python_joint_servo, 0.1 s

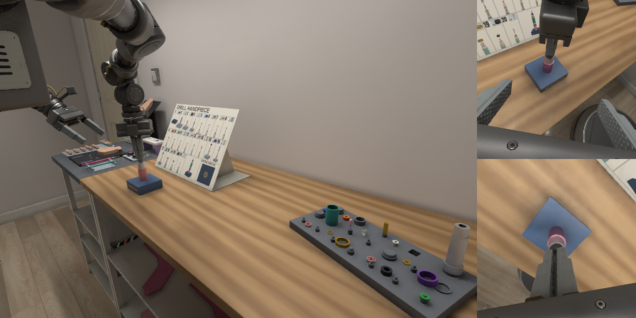R joints 86 -10 -118 50 -66 15 136, 590 -7 129, -1 0 -100, 31 -95 0, 4. L joints 92 41 -123 102 -13 11 72, 542 130 210, 13 -72 -68, -98 -18 0, 110. Torso joints 854. Camera -221 -543 390, 93 21 -31, 20 -98 -5
right.servo_j([1.498, -0.183, -2.067, 0.868, -1.154, 0.255, 2.380])
right.gripper.move(0.004)
left.servo_j([1.601, 0.717, -2.154, 1.785, -0.232, 0.193, 1.257])
left.gripper.move(0.110)
torso.move(0.854)

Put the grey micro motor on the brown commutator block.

right.servo_j([1.479, -0.192, -2.083, 0.843, -1.137, 0.256, 2.374])
right.gripper.move(0.000)
left.servo_j([1.600, 0.716, -2.154, 1.784, -0.232, 0.192, 1.256])
